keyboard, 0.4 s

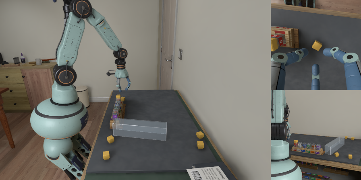R -100 422 1131, 1 100 0, 40 -1 91, 40, tips 0 -28 147, 24 13 146, -24 14 146. Base. Camera 529, -1 36 93, 100 2 0

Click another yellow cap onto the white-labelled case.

> d1 f33 w6 e4 index 0 1 0
